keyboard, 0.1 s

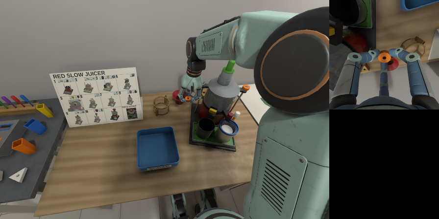R 117 463 445, -1 100 1, -81 -1 59, 23, tips 0 -19 146, 17 10 146, -17 9 146. Base. Head -8 51. Camera 644, 0 78 63, 100 0 0

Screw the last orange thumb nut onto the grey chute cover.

> d5 r22 w2 q5 x15
